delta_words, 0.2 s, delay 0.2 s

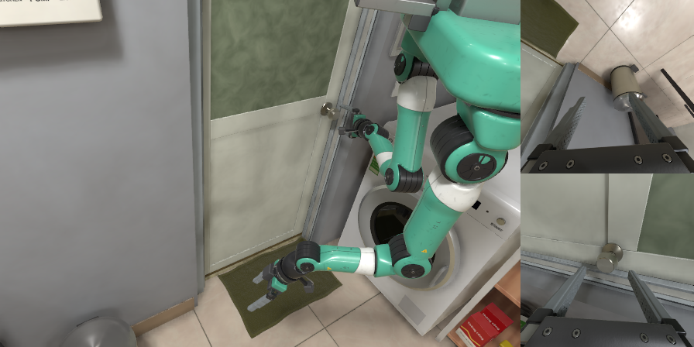R 395 655 1192, -25 29 92, -8 -96 28, 80. L 73 898 540, -47 88 7, -15 0 -99, 80. Base. Camera 1538, 6 63 77, 100 -10 0

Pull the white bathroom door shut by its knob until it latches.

done
